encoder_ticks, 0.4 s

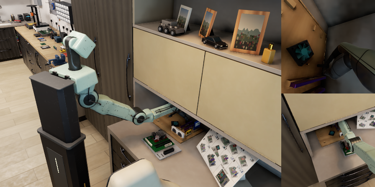R joints 26 48 46 27 -51 -86, 849 -309 58, 36 -45 -82, 78 63 0, 7, tips 20 37 148, 21 73 149, 8 53 82, -13 49 73. Torso joints 552. Base. Camera -702 -895 1148, 73 49 -47, 56 -83 1
2347,2592,2571,2354,1465,1069,7,20,37,148,21,73,149,8,53,82,-13,49,73,552,0,0,2048

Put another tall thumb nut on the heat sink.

2347,2592,2585,2350,1452,1077,0,22,52,143,24,59,144,8,53,77,-13,50,68,552,0,0,2048
